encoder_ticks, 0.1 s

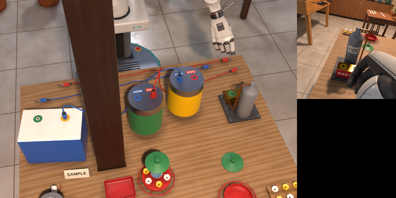R joints -53 27 96 -61 33 103, 546 552 181, 6 40 -91, 99 -16 0, 18, tips 25 39 154, 24 94 156, 9 61 105, -14 57 94, -30 55 84. Torso joints 459. Base. Camera 1821 -163 1563, -59 13 -79, 19 98 1
1441,2357,3145,1355,2427,3222,18,25,39,154,24,94,156,9,61,105,-14,57,94,-30,55,84,459,0,0,2048

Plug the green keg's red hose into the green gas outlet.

1442,2369,3142,1348,2417,3233,18,25,39,154,24,94,156,8,62,105,-14,57,95,-30,55,84,459,0,0,2048
